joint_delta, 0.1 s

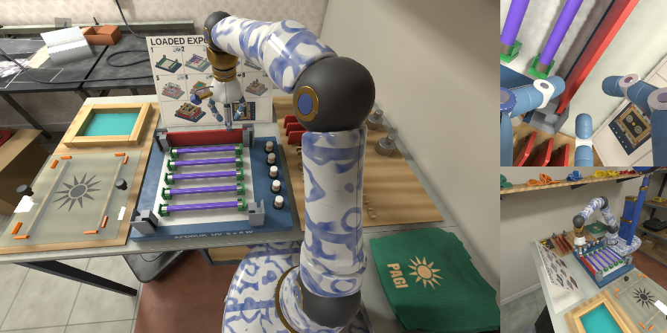R joints -2 26 25 78 -11 77 26, 535 167 128, 2 2 -100, 100 1 2, 41, tips 0 -29 147, 24 14 146, -25 14 147. Torso joints 363. Base. Head -5 53. Camera 14 145 579, 60 -5 -80, -9 -100 0

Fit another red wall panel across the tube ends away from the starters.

R559476490534517491435501t500499499i500500500m500500500 B500500500 E499500
